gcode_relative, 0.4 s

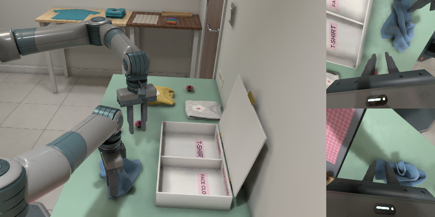R 591 -92 28, 0 0 -100, -40 92 0, 33. L 648 124 102, 0 0 -100, -90 -43 0, 34. Base. Camera 747 -707 723, -1 84 -54, 100 3 4

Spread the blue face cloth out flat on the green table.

T1 G91 G1 X0.2 Y0.3 Z-2.5
